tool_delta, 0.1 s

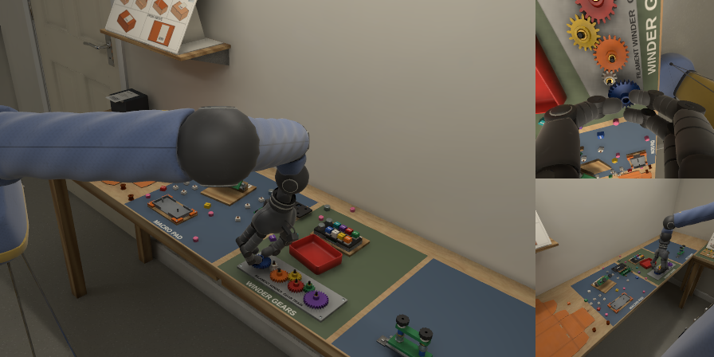R -12 861 1142, -28 95 14, -84 -17 -51, 5, tips 0 -15 159, 15 15 160, -15 9 159. Base. Camera 1699, 1 49 87, 100 -1 0

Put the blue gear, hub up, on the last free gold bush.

R503499507500500500495t500503498i500497499m500500500 B500500500
